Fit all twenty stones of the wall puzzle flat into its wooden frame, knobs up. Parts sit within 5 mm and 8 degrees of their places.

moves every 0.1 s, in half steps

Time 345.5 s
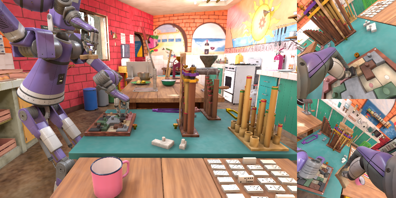C513 R436489465500600500599500486003t515533624i516557626m507545563r490543556e347434431 L465573490500600500400500498002t516465624i516441625m507455562r490457556e440532565

hold
hold
hold
L500502502
L502504502
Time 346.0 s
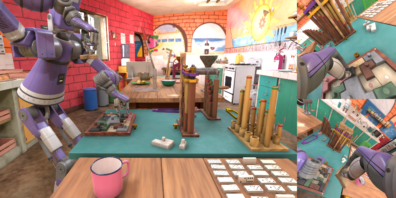C513 R436489465500600500599500486003t515533624i516557626m507545563r490543556e346434431 L465573490500600500400500498002t516465624i516441625m507455562r490457556e440532565

L502508500
L502510500
L500512500
Rt501513496 L500510500
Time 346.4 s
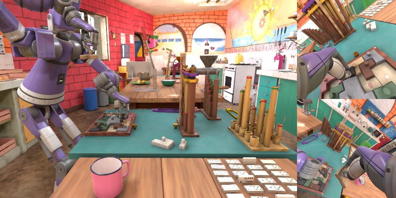C513 R436489465500600500599500486003t515533624i516557626m507545563r490543556e346434431 L465576490500600500400500498002t516465624i516441625m507455562r490457556e440533565

L500510500
L500510500
L500512500
L500512500
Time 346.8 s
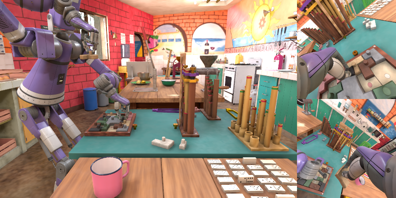C513 R436489465500600500599500486003t515533624i516557626m507545563r490543556e346434431 L465578490500600500400500498002t516465624i516441625m507455562r490457556e439534565

L498510500
L498506500
hold
hold
Lt500490497i501510497
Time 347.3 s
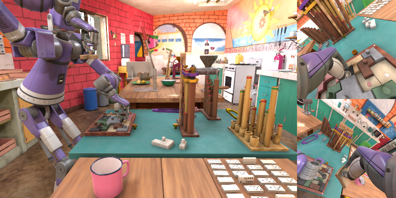C513 R436489465500600500599500486003t515533624i516557626m507545563r490543556e346434431 L465579490500600500400500498002t515465624i516441625m507455562r490457556e439535565

Lt500496499i501504499
Lt500501500i500499500
hold
Lt501502500i500498500
Lt501502500i500498500
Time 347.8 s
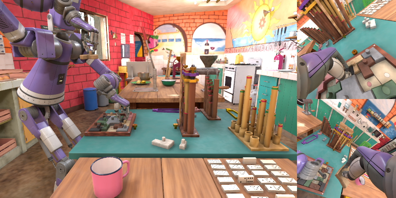C513 R436489465500600500599500486003t515533624i516557626m507545563r490543556e346434431 L465579490500600500400500498005t515467625i516438625m507455562r490457556e439535565

Lt500503500
Lt500503500m500500501r500501501
Li499500500m500501505r500501505
Li499500500m500500507r500501505
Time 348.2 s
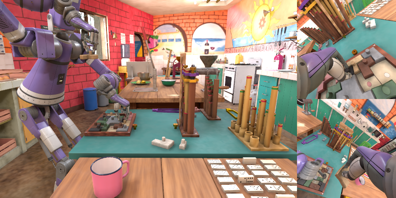C513 R436489465500600500599500486003t515533624i516557626m507545563r490543556e346434431 L465579490500600500400500498008t515470625i516437625m507456565r490458558e439535565

Lm500501507r500501505
Lm500500503r500501505
Lm500500502r500501505
Lm500500502r500501504
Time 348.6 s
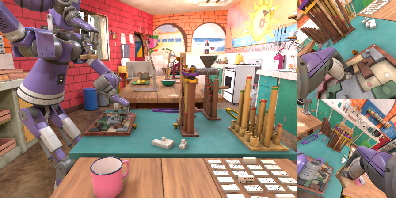C513 R436489465500600500599500486003t515533624i516557626m507545563r490543556e346434431 L465579490500600500400500498008t516470625i515437625m507456570r490459564e439535565

R504508506500508500500 L500482502
R512518512500518500500 L502458508t500501500i500499500m499500502
R520532522500530500500e548460532 L506438532t500504500i500496500m499500502
R528542530500540500500e574462534 L508428564500502500500m500500502
